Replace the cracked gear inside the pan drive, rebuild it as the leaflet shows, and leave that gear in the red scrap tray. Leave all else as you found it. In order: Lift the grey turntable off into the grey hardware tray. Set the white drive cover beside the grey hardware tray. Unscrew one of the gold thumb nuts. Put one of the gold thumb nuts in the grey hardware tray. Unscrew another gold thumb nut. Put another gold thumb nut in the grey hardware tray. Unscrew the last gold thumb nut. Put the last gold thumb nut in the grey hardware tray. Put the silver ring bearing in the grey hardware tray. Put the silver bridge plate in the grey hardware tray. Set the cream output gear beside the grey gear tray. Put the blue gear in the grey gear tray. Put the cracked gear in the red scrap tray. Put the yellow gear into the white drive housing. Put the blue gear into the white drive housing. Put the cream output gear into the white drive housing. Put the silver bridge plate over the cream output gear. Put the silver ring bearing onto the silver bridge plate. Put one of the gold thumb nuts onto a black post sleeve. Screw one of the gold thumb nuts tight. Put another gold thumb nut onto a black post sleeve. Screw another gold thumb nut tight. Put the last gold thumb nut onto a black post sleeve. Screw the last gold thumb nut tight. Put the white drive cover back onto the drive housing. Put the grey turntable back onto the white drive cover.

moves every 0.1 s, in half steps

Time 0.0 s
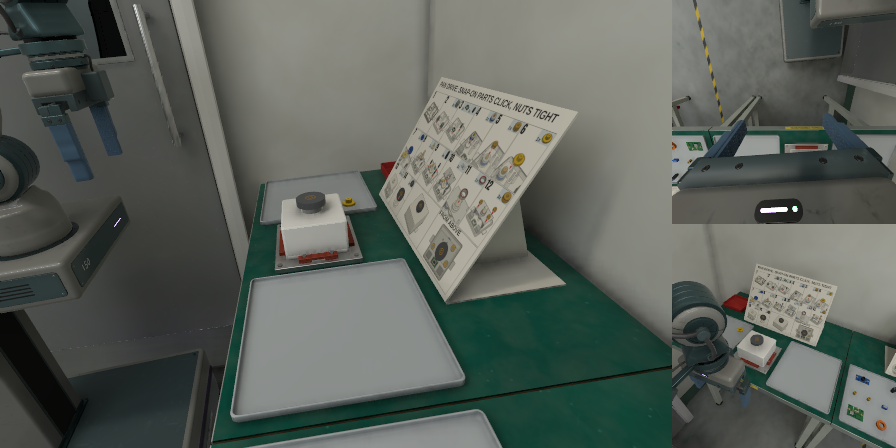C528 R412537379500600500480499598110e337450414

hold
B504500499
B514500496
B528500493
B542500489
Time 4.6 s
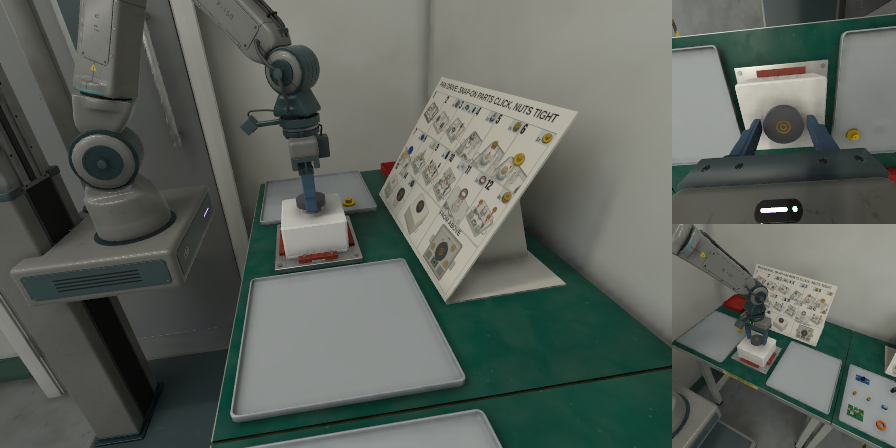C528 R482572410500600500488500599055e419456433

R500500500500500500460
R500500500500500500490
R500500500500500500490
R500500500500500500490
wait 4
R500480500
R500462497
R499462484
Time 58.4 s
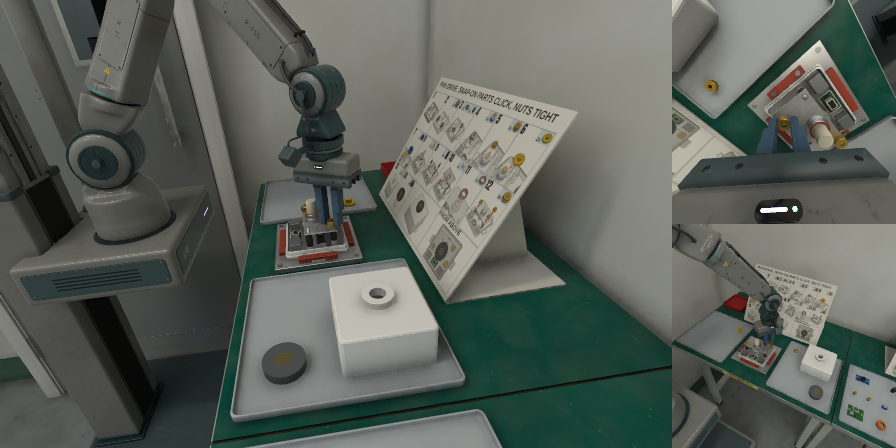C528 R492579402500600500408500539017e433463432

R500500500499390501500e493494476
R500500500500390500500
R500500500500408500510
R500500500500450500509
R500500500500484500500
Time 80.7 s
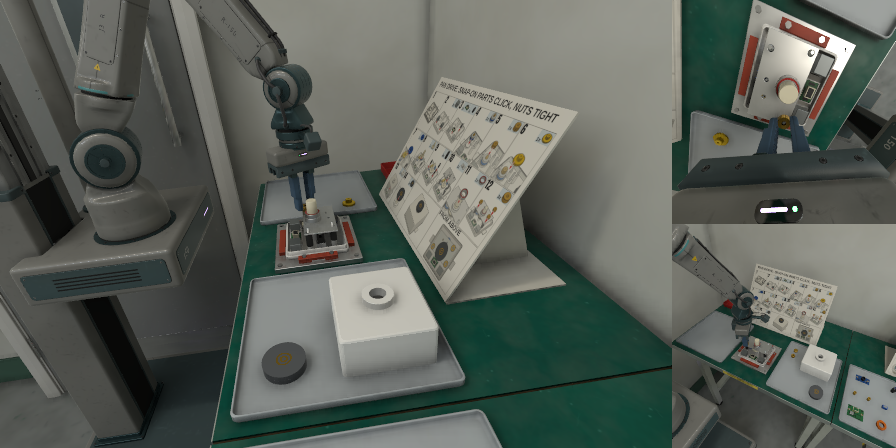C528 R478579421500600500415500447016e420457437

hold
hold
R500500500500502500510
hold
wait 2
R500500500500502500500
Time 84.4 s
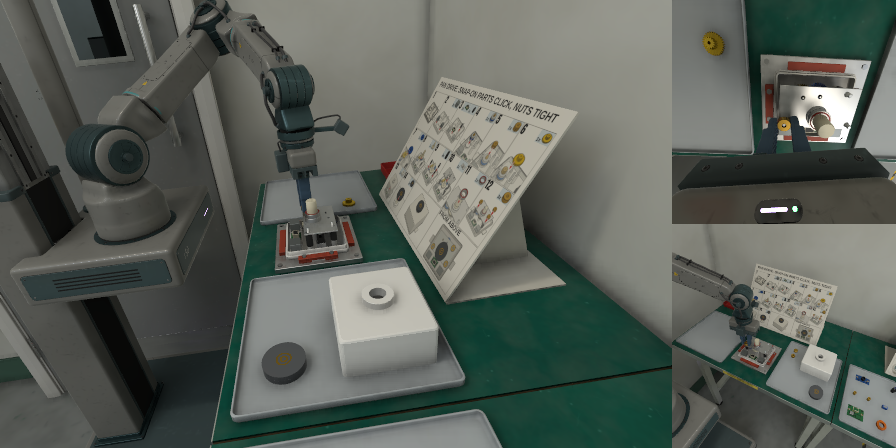C528 R478580421500600500525500403018e433493490

hold
R499498499500496500500
R499498499500462500500e496488493
R499498499500420500500
R499498499500396500500
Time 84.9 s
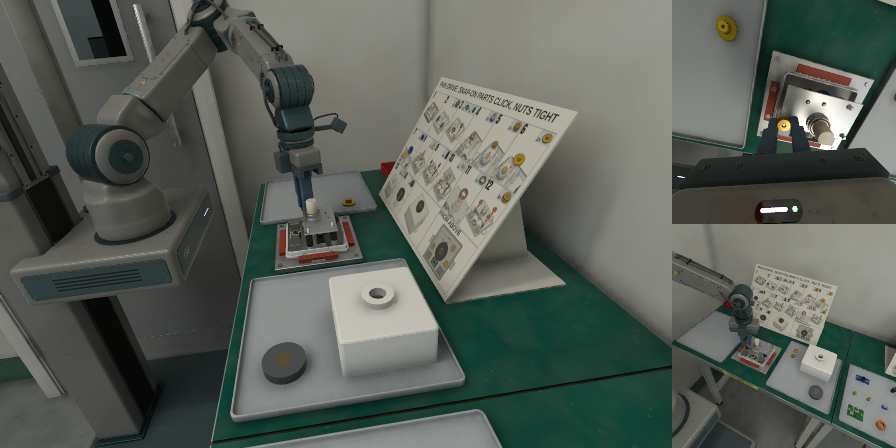C528 R478580421500600500553500415017e432490488

R499498499500390500500e484450465
R500498497499390501500
R500498497499390501500
R500498497500388500500e486452452
R500498497500388500500
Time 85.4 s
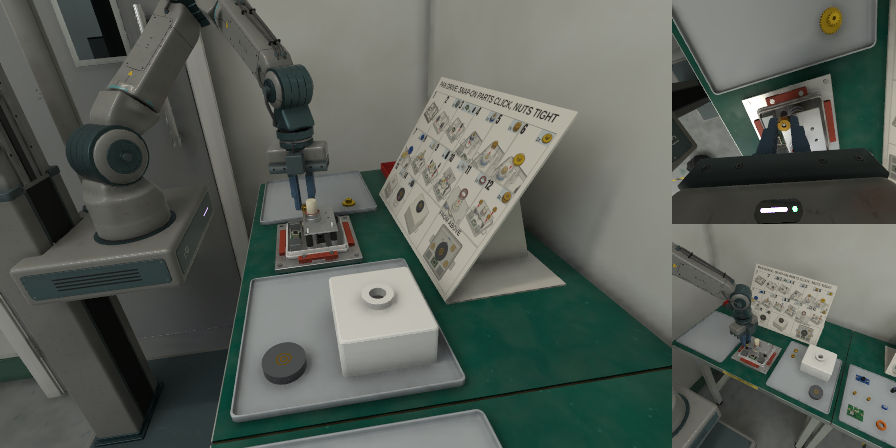C528 R478580421500600500600500503017e428476477

R500498497500390500500
R500500497499390501500
R500500497499390501500e489466449
R500500497499390501500
R501500499499390501500
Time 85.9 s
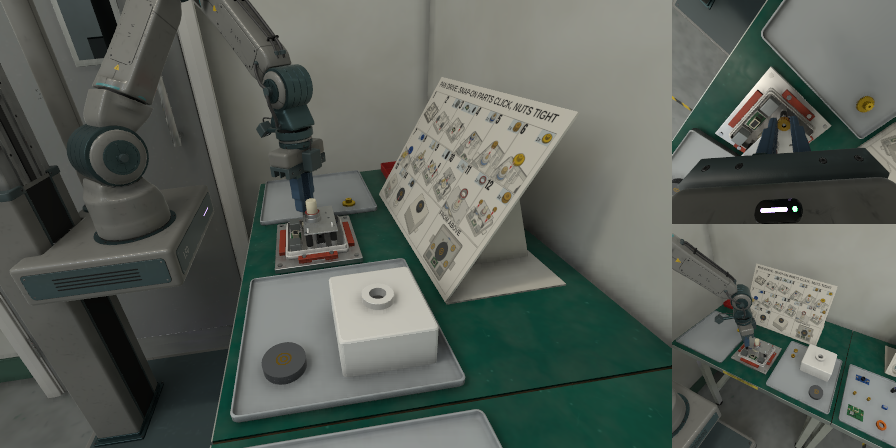C528 R478580421500600500548500588017e424465462

R501500499499390501500e493478451
R501500499499390501500
R501500499500390500500
R501500499500390500500e494486460
R501500499499390501500
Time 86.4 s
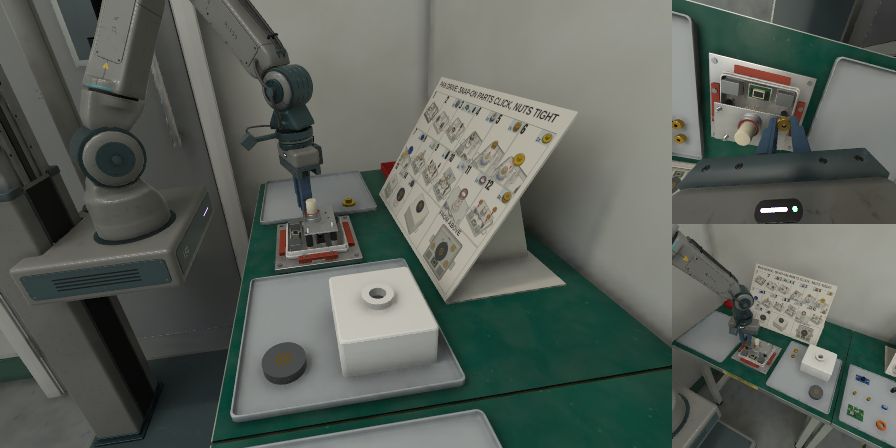C528 R478580421500600500449500586017e422460449

R501500499499390501500
R501500499500390500500
R501500499500390500500e496492470
R500500500500390500500
R500500500500388500500
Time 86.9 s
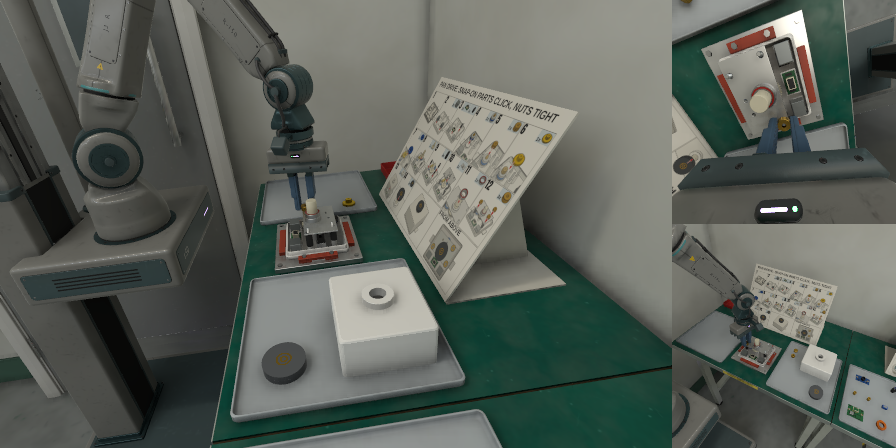C528 R478580421500600500400500499017e421457440

R500500500500392500510
R500500500500428500509
R500500500500470500500
hold
R500500500500504500500
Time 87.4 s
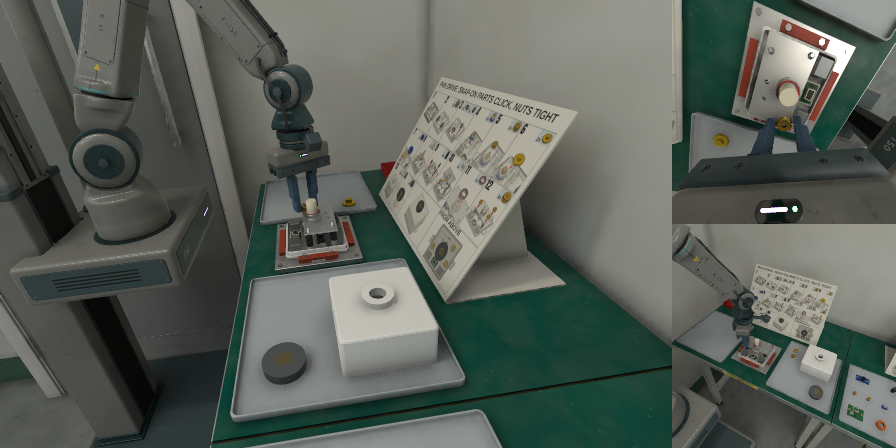C528 R478580421500600500415500447026e420457436

R500500500500540500500e500502517
R500500500500582500500
R499500501500604500500
R499500499500610500500
R500500500500612500500e504508533
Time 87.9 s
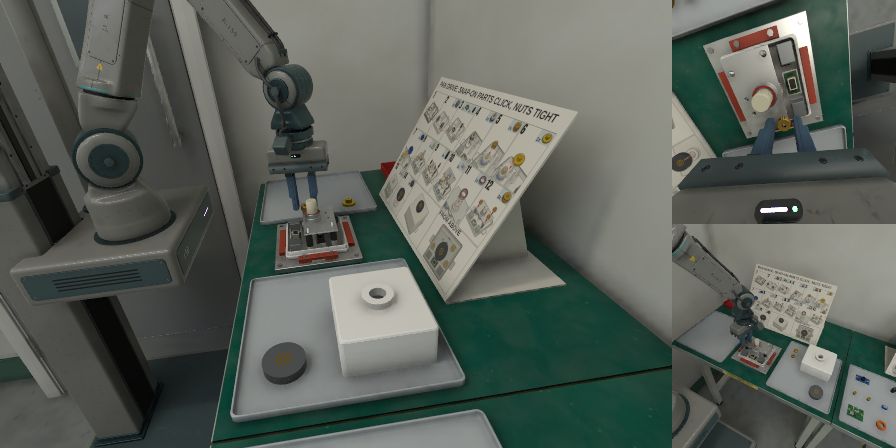C528 R478580421500600500401500516026e421457441

R500500500500610500500
R500500500500610500500
R500500500500610500500e506512540
R500500500501610499500
R500500500501610499500e507516547
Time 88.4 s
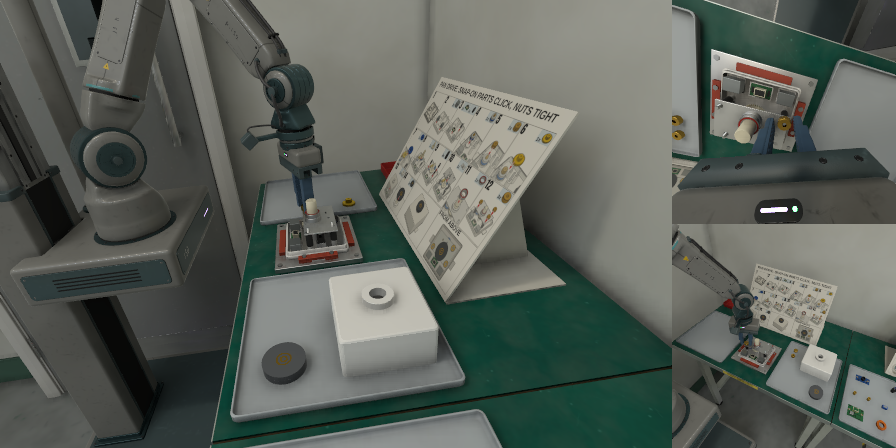C528 R478580421500600500464500593026e422460451

R499500499500610500500
R501500501500610500500
R500500500500610500500
R501500499500610500500e513532555
R500500500500610500500
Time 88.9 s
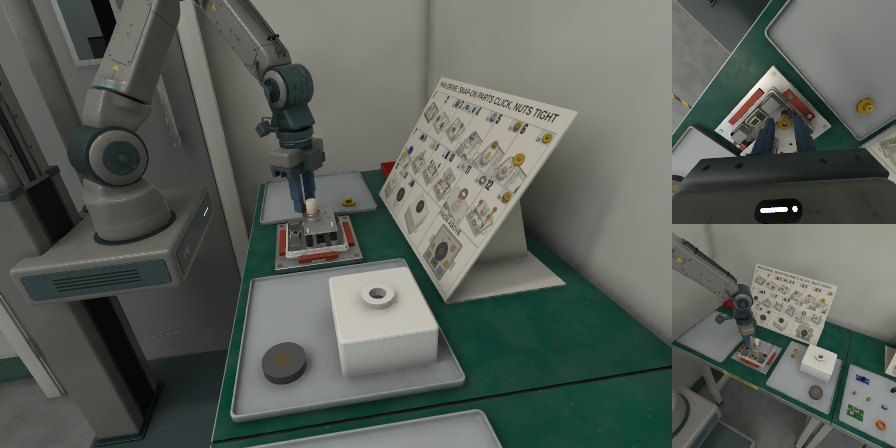C528 R478579421500600500563500578026e424467464

R500500500501610499500e513538558
R500500500501610499500
R500502500500610500500
R500502500500610500500
R500500500500610500500e516550549
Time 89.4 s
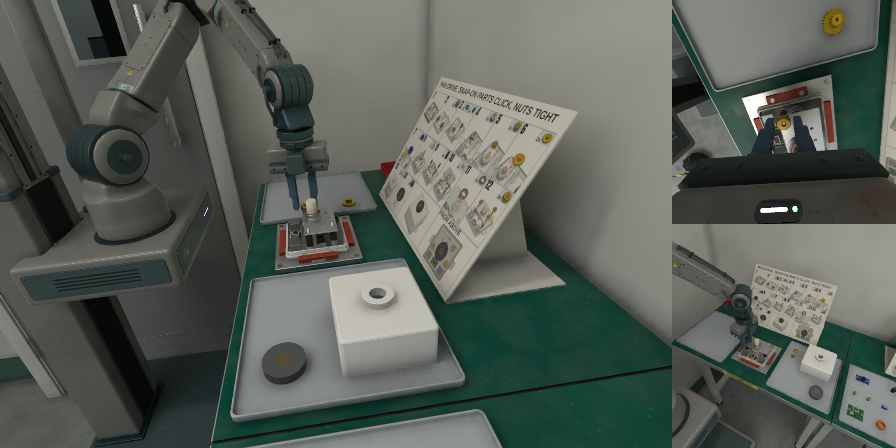C528 R478580421500600500599500485026e428478479

R500500500500610500500
R500500500499610499500
R500500497499610499500e516552538
R500500500501608499500
R501502501501574499500
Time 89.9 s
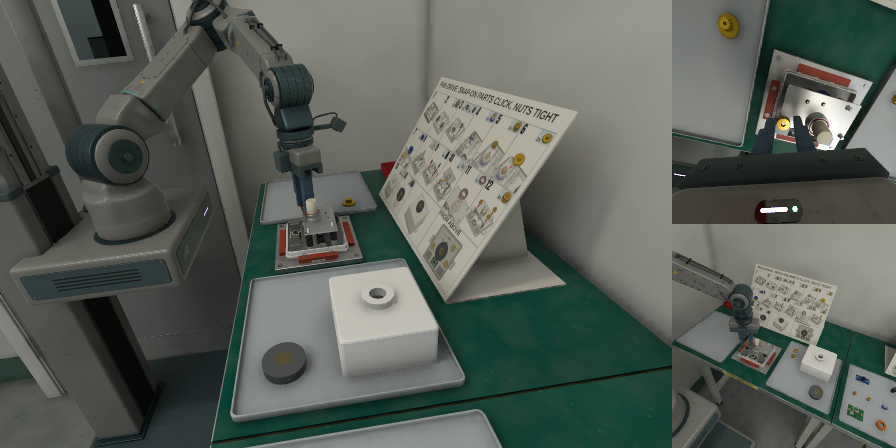C528 R478579421500600500538500407026e432492490

R500500500500530500500
hold
R500500500500498500474
hold
R499500499500500500500
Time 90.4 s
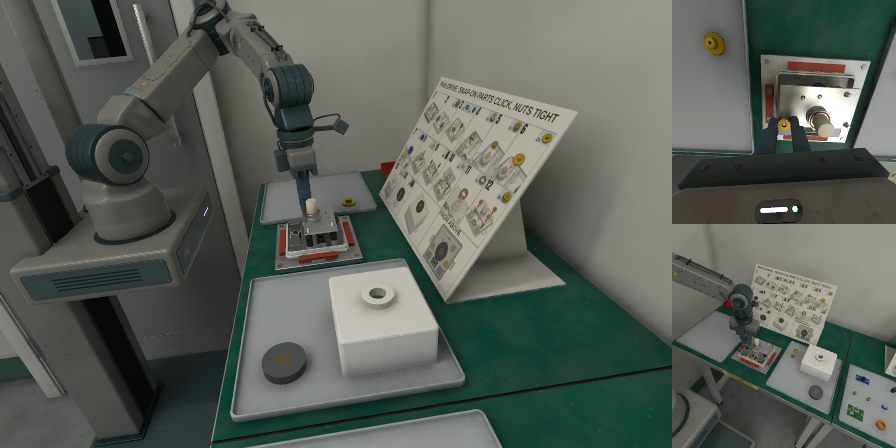C528 R478580421500600500526500403018e433493491

hold
hold
hold
R499500499500454500500e496484490
R499500499500408500500
R499500499499390501500
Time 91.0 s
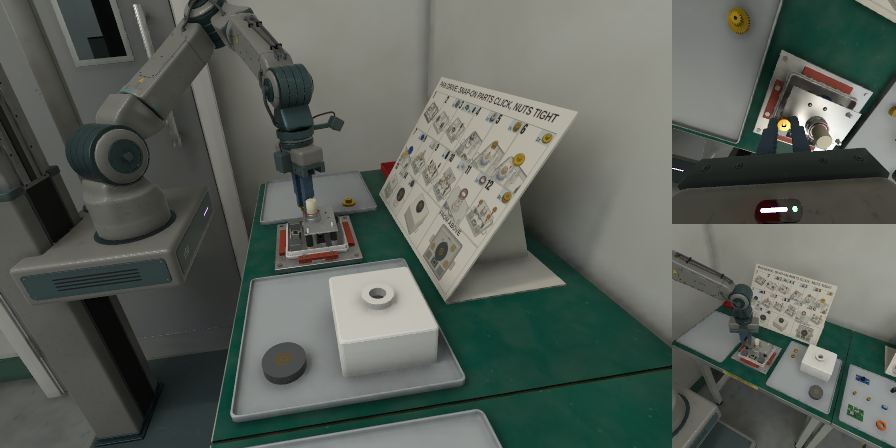C528 R478580421500600500564500423018e432489488

R499500499499388501500e486452463
R500500497500390500500
R500500497500390500500
R500500497499390501500e484456453
R500500497499390501500
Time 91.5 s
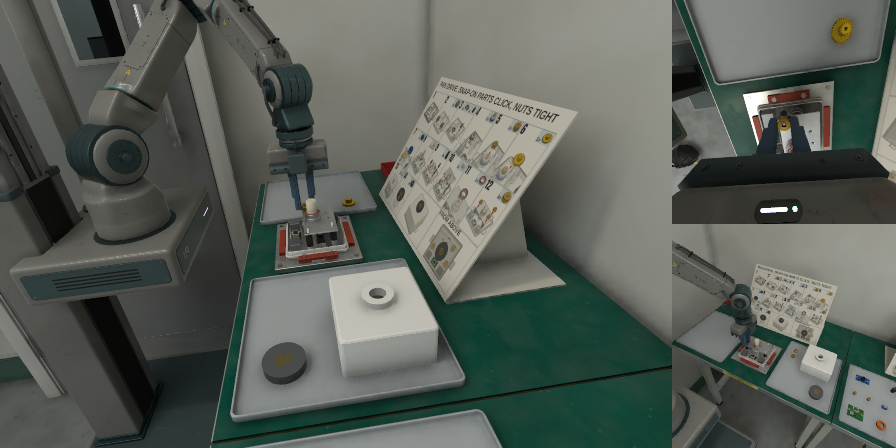C528 R478579421500600500599500517018e427475476

R500500497499390501500e489460449
R500500497500388503500
R500500497499390501500
R500500497500390500500e490470448
R501500499500390500500
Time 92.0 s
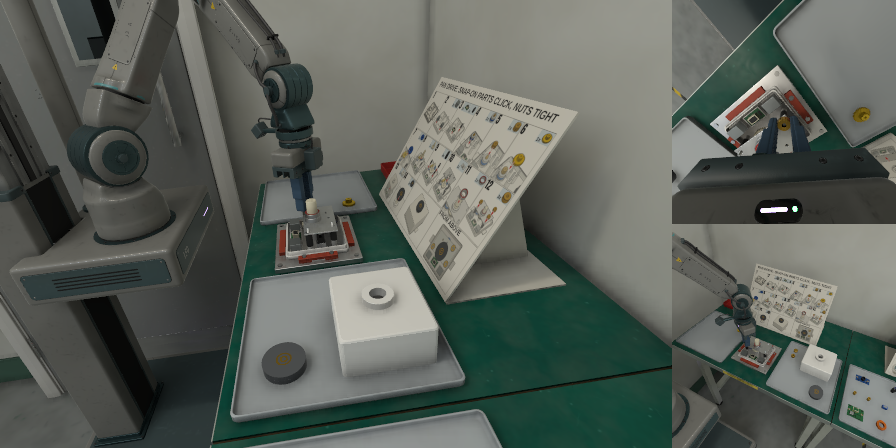C528 R478579421500600500535500594018e424465462

R501500499499390501500
R501500499499390501500
R501500499500390500500e493484456
R501500499500390500500
R501500499500390500500
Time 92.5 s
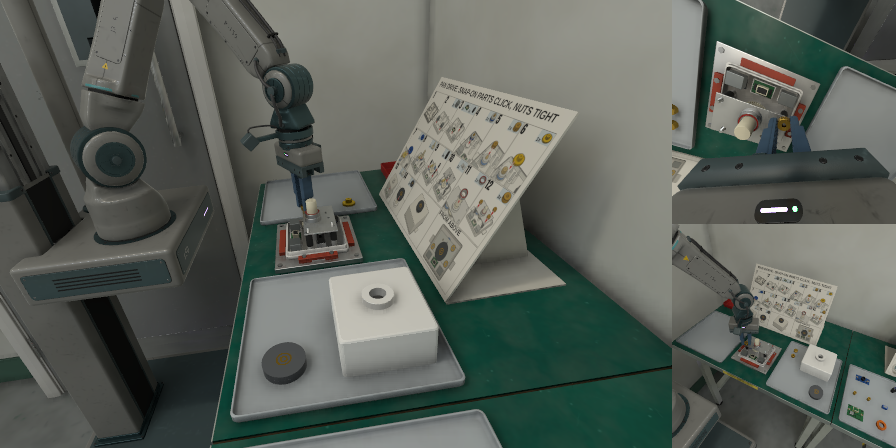C528 R478579421500600500437500578018e421460449

R501500499500390500500
R501500499499388501500e497492472
R500500500499388501500
R500500500500390500500
R500500500500390500500
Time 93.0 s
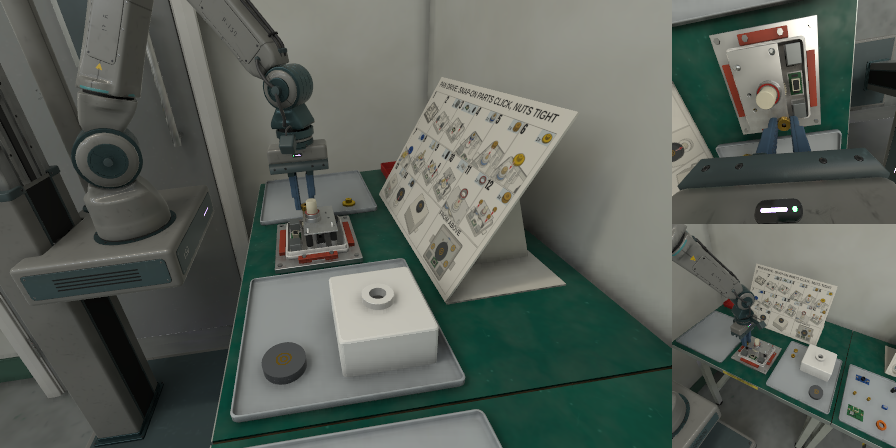C528 R478579421500600500401500484018e420457439

R500500500500398500510e499496482
R500500500500436500508
hold
hold
R500500500500508500500
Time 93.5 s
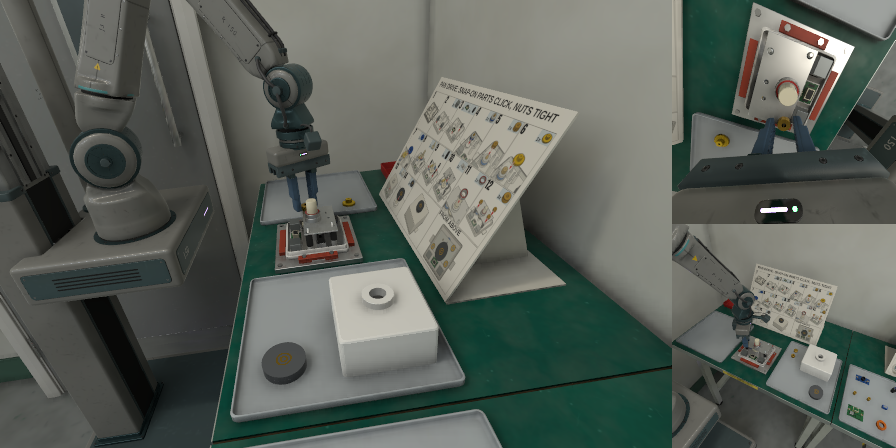C528 R478579421500600500414500449026e420457437

R500500500500546500500
R500500500500588500500
R500500500500608500500
R500500500500610500500e504508530
R500500500501610499500
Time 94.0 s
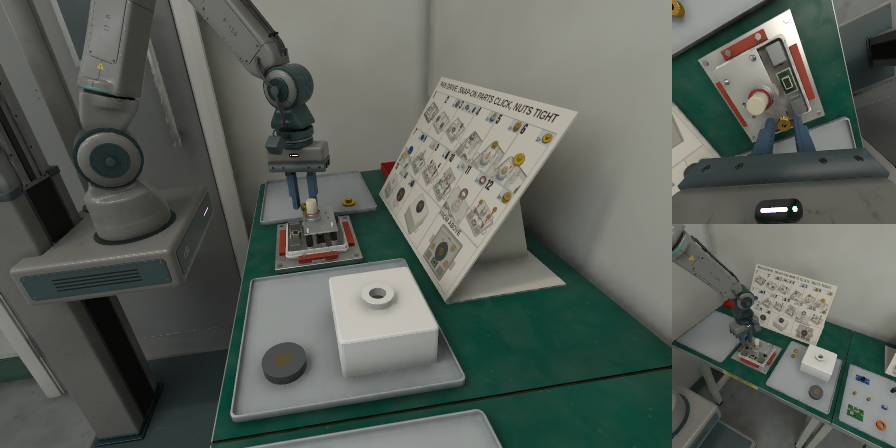C528 R478579421500600500405500531026e421458442

R500500500501610499500
R499500499500610500500e507512538
R500502500500610500500
R501500501500610500500
R499500499500612500500e509518545
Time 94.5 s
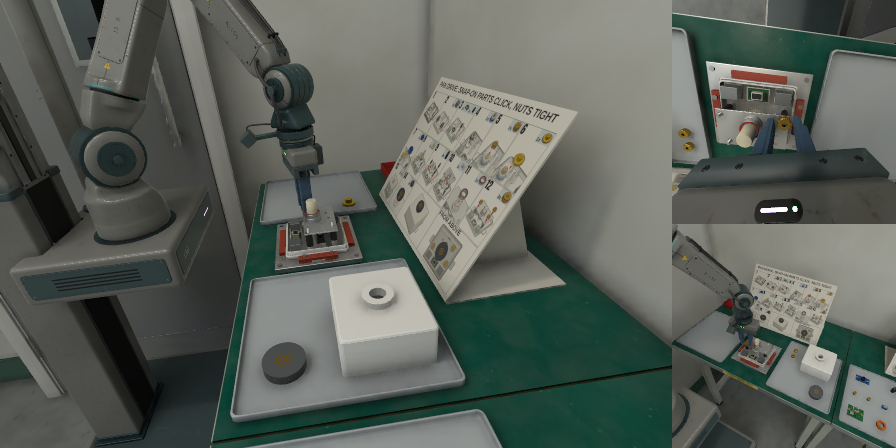C528 R478579421500600500478500598026e422460451

R500500500500612500500
R501500501501610499500e509524551
R501500499501610499500
R499500499500610500500
R500500500500610500500e514536557
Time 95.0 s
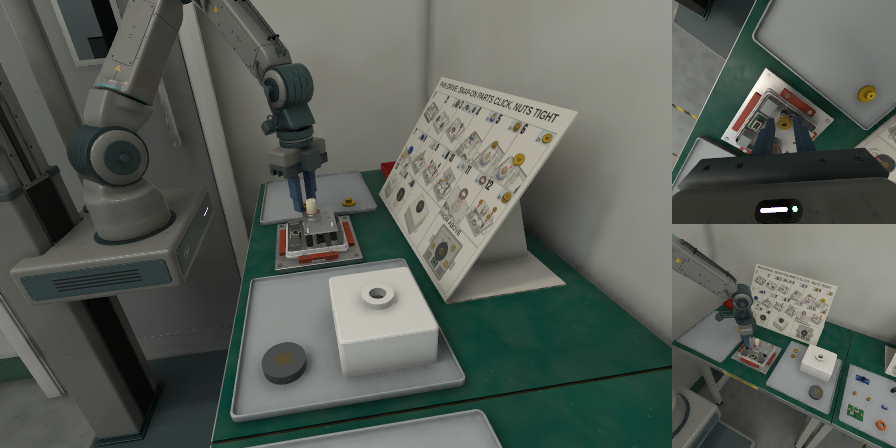C528 R478579421500600500574500568026e424467465

R500500500500610500500
R500500500500610500500
R500500500501610499500e514546554
R500500500500610497500
R500502500500610500500
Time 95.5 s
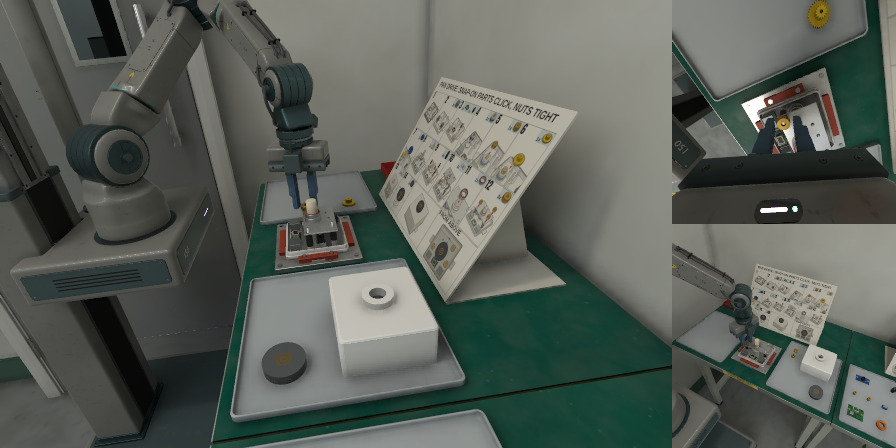C528 R478579421500600500596500471026e428479480

R500502500500610500500
R500500500500610500500e516552541
R500500500500610500500
R500500500501602499500
R500500500501564499500e509530520
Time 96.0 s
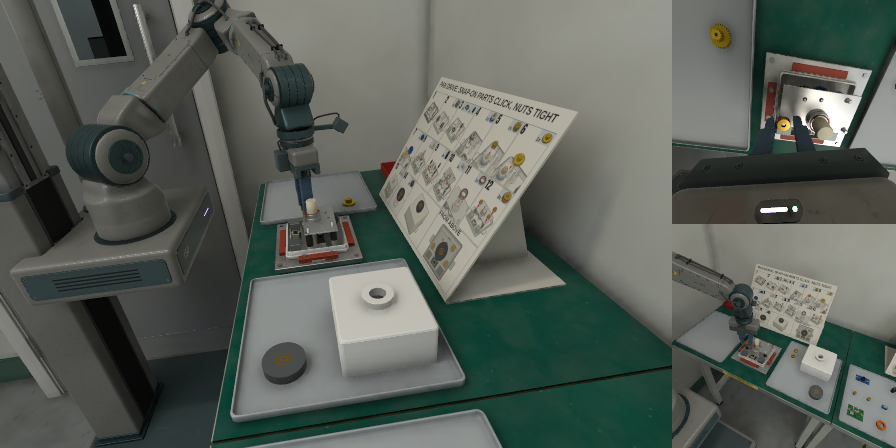C528 R478579421500600500529500404026e432492490

R499500499500522500500
hold
R500500500500500500474
R500500500
hold
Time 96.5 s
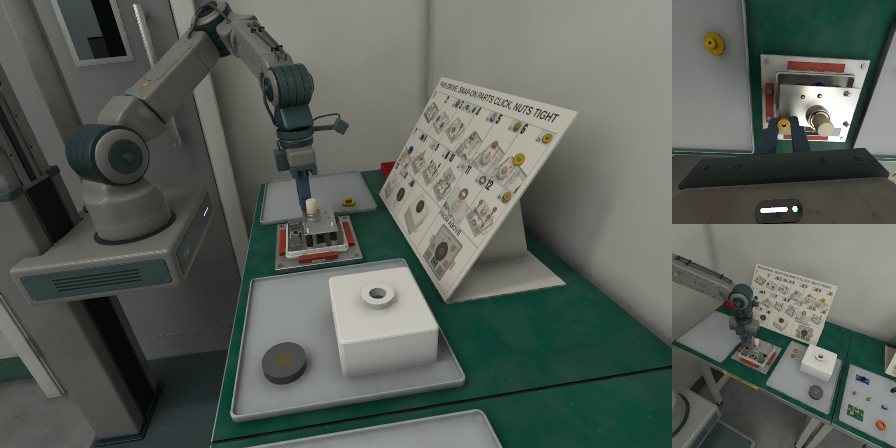C528 R478579421500600500525500403017e433494491

hold
R500500500500492500500
R500500500500454500500
R500500500500414500500
R500500497500396500500e486454469
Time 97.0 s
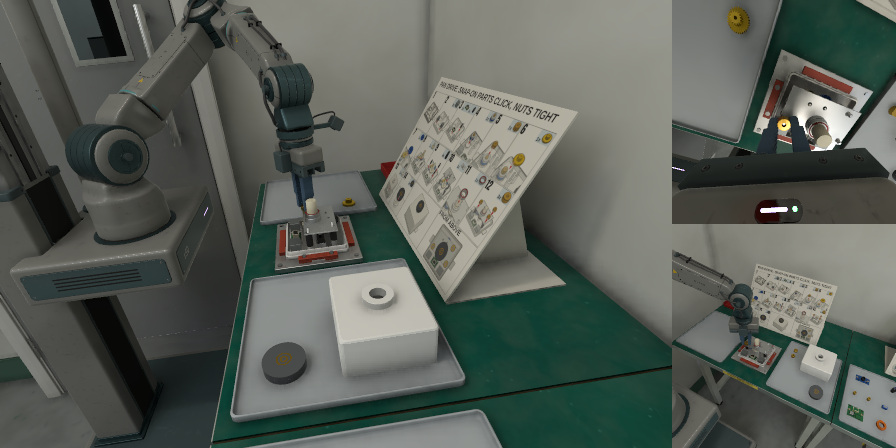C528 R478579421500600500564500423017e431489488

R500500497500394500500
R500500497499394501500
R500500497499394501500e486454460
R501500499500394500500
R501500499500392500500
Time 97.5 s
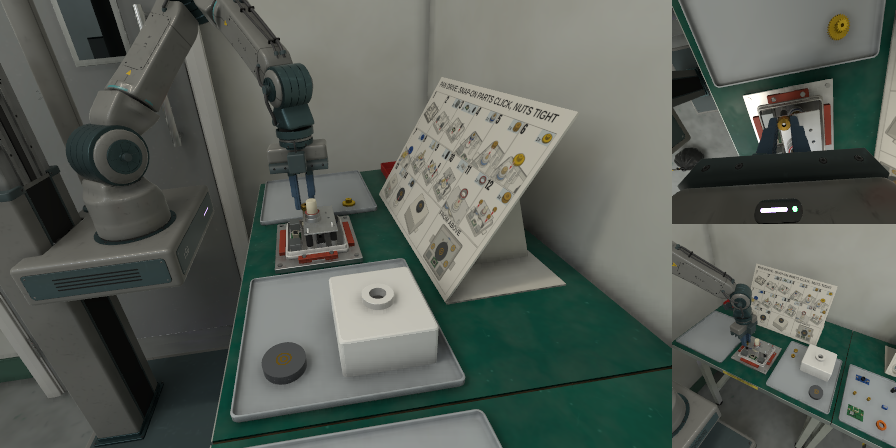C528 R478579421500600500599500512017e427476477

R501500499500392500500e486460452
R500500497499394501500
R500500497499394501500
R500500497500392500500
R501500499500392500500e491472449
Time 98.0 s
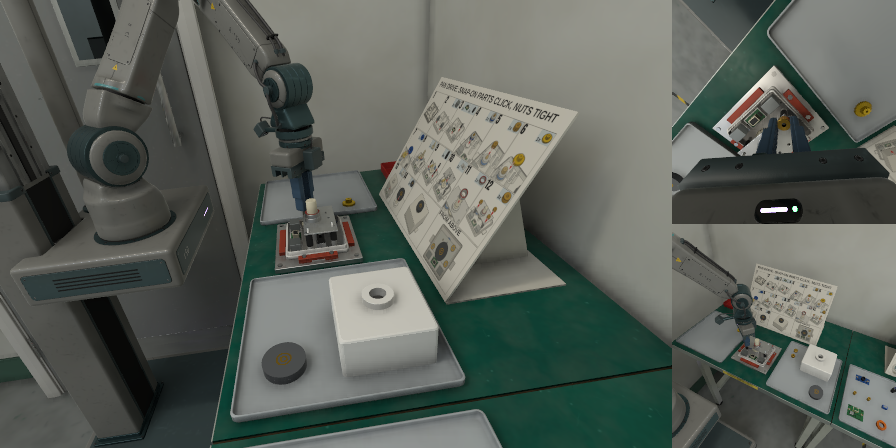C528 R478579421500600500542500591017e424465462

R501500499499394501500
R501500499499394501500
R501500499499394501500e493482456
R501500499500394500500
R501498499500392500500
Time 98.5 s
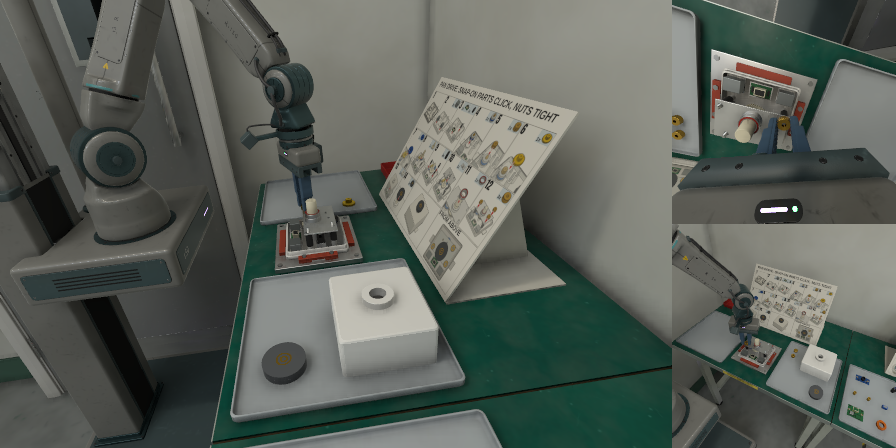C528 R478579421500600500446500584017e422460450

R501498499500392500500e493490467
R500498497500394500500
R500498500499394501500
R500498500499394501500
R500500500500394500500
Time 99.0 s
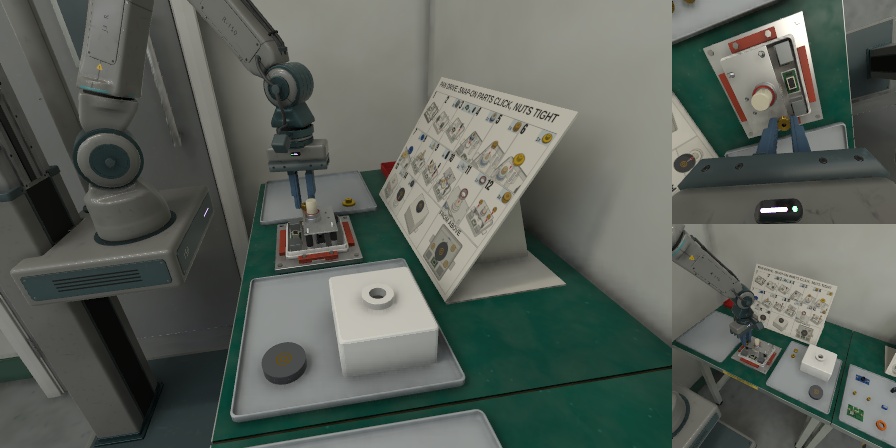C528 R478579421499600500400499499017e420457441

R499500499500392500500e497494477
R499498499500392500500
R500498500500402500500
R500500500500438500500
hold
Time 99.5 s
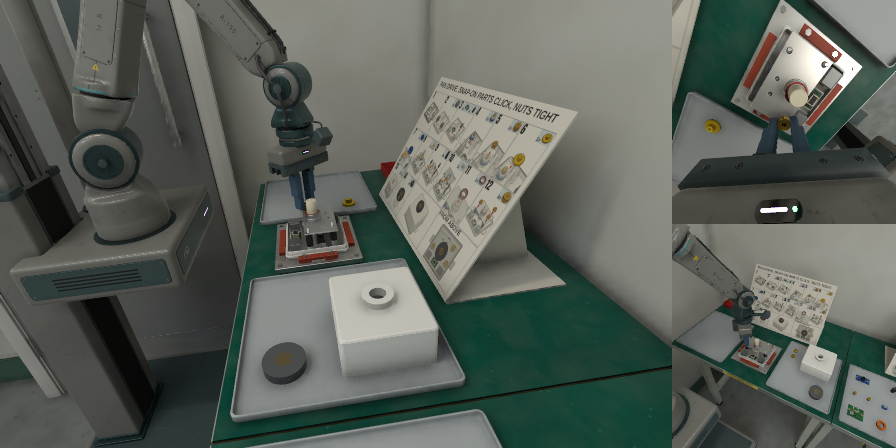C528 R478579421500600500430500429017e419456435

hold
R499500499500500500500
hold
R500498500
R500484500
R501468499500504500500
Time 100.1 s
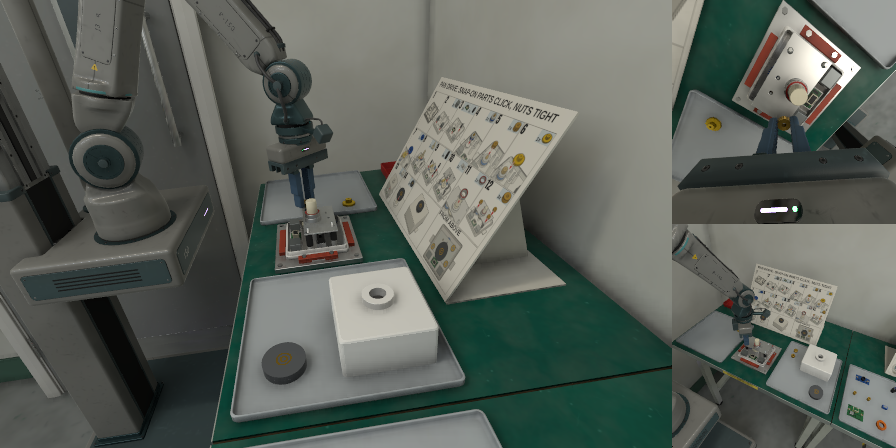C528 R478576421500600500430500429017e418456435

R503448492500524500500
R506438480500548500500
R513448459500572500500
R521466439500588500500e510504504
R528490421501594501500
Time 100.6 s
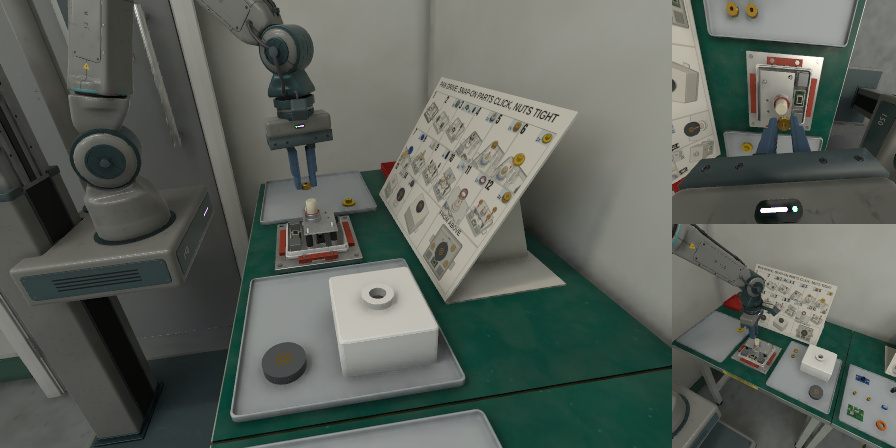C528 R482564410500600500402500480017e413454433

R531510412500596500500
R531528407500596500500
R531538409499594499500
R528548412499594499500e589548501
R527554417499596499500
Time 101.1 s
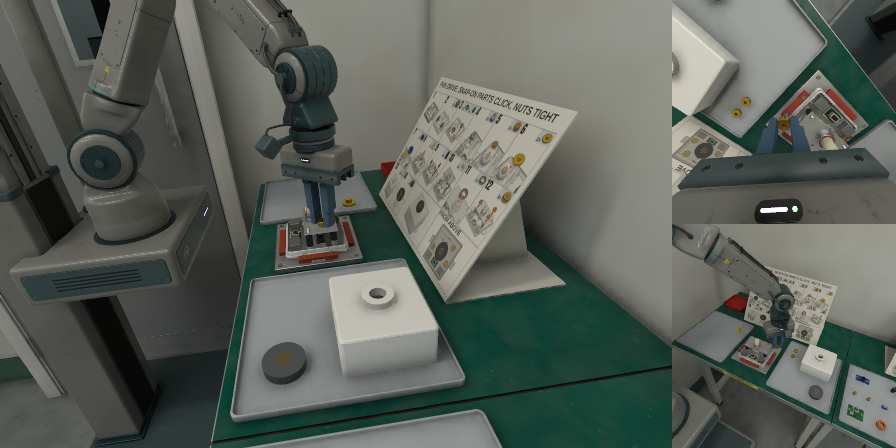C528 R490574386500600500424500565017e434463434

R527562425500596500500
R521568433500592500500
R515564453499578499500e565556494
R508552475499560499500e547544501
R503536492499534499500e527528501
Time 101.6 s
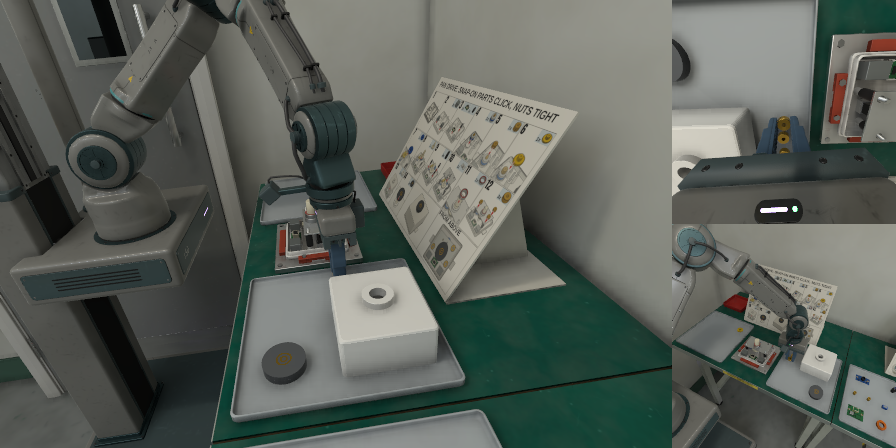C528 R494590373499600500486500599017e453479431

R500526497
R500516500
R500508500
hold
hold
R500502500500500500513
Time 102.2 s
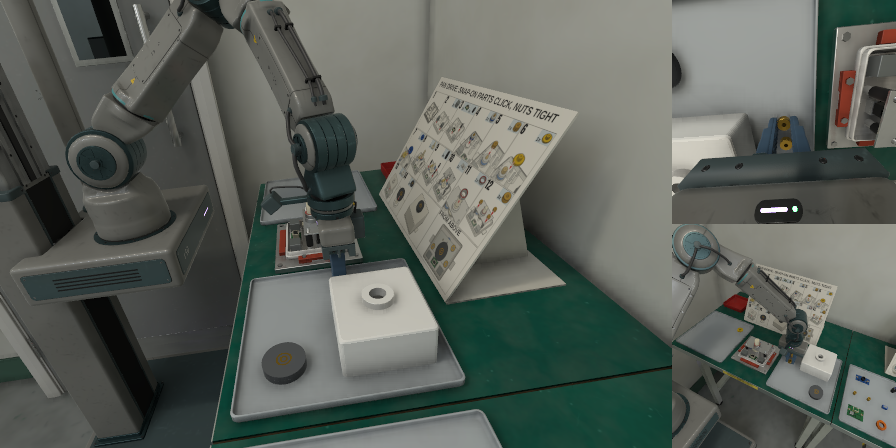C528 R495593373500600500488500599017e455481431

hold
hold
hold
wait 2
R499486501
R500470503500500500513
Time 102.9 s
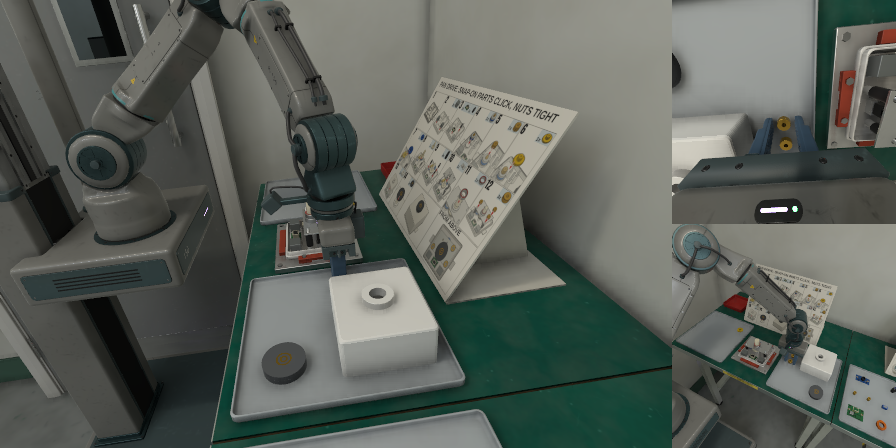C528 R495592373500600500488500599030e455480431

R497440508
R494416517
R486408540e442452535
R479416561e432450545
R473436581e425452547
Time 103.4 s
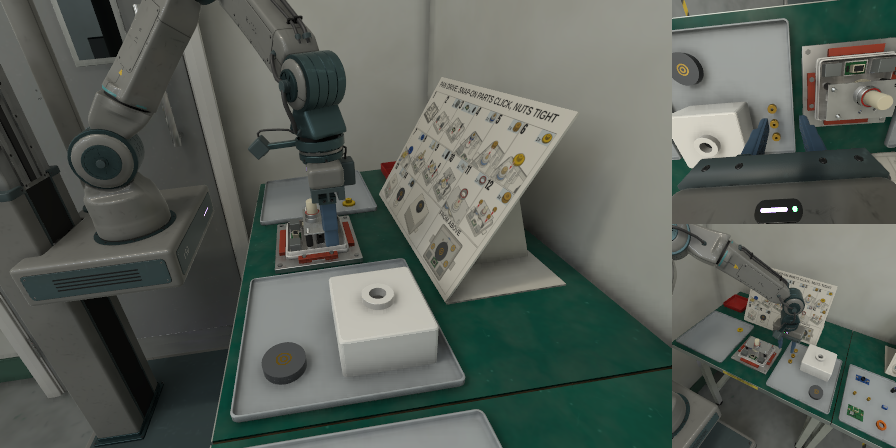C528 R492572381500600500488500599043e441469439

R469458593e422458547
R466480602e427466543
R468498600e435474537
R473514581e456486527
R482526555e482496518
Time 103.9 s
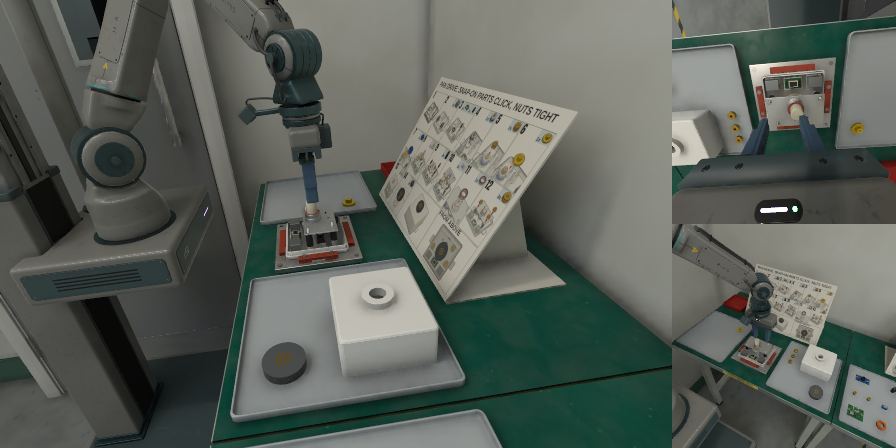C528 R483567406500600499488501599043e423460449

R493538527503500500500e509506511
R497546508
R500542500
R499528499
R500514500
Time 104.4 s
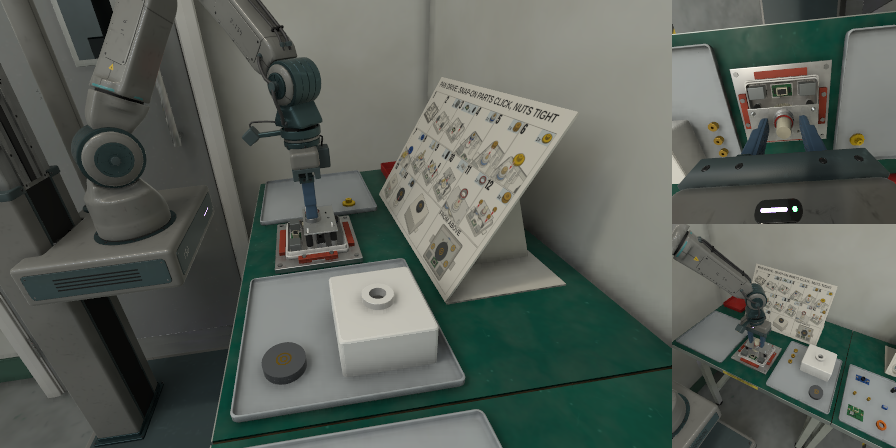C528 R482577410500600500488500599043e428463451

R500508500
hold
hold
R500500500500500500460
R500500500500500500460
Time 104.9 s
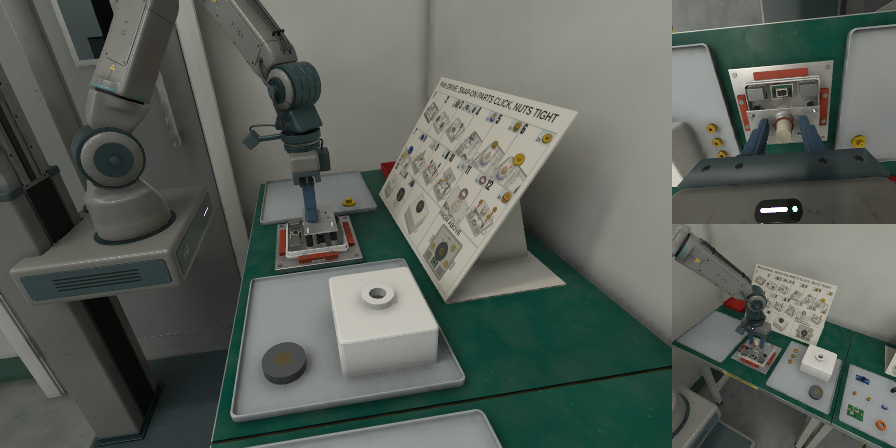C528 R482578410500600500488500599041e428463451

R500500500500500500460
hold
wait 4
R500482500
R500464500
R500456500
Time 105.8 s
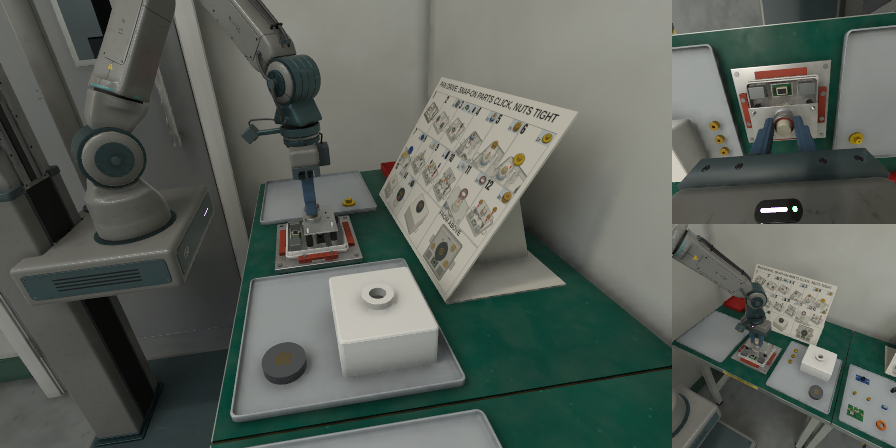C528 R482574410500600500487500599029e426462450

R501458496
R500468483
R501478465e503498492
R504492436e524508484
R504504414e541514473
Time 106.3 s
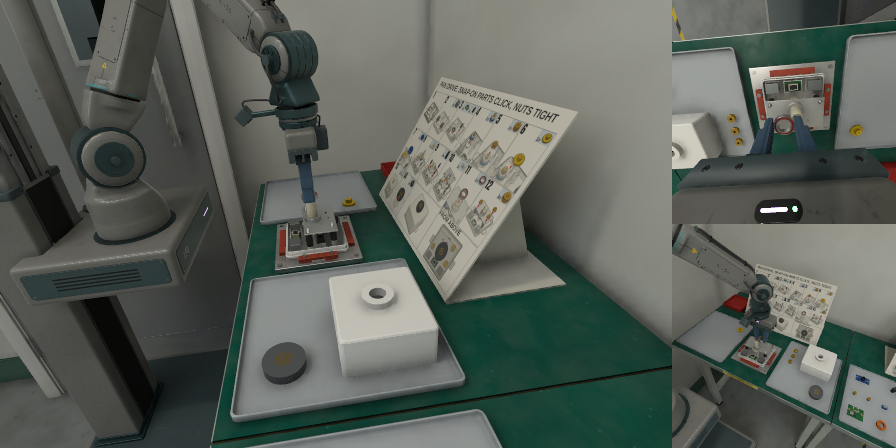C528 R483567402500600500487500599029e425461447

R503516401
R503528401
R504542408
R504554417497500500500
R501566434e562542460
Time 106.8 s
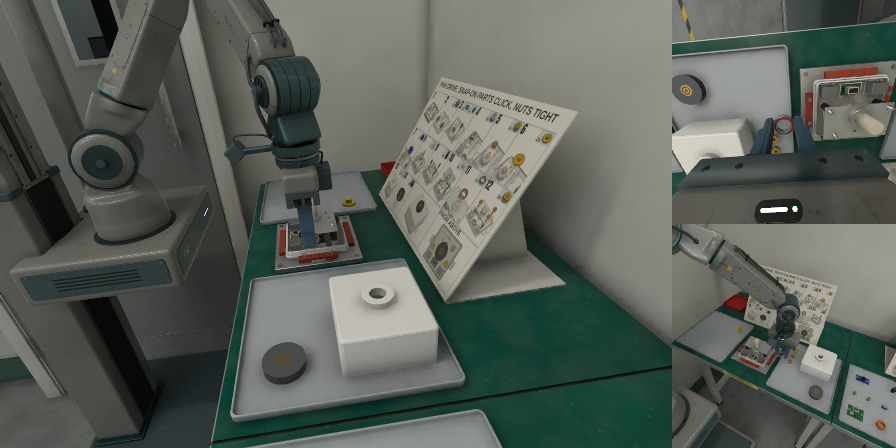C528 R484576377500600501488499599029e441468435

R501574450e558542465
R500566472e542534472
R499550487e527524482
R500532497e516516490
R500520500e510510496
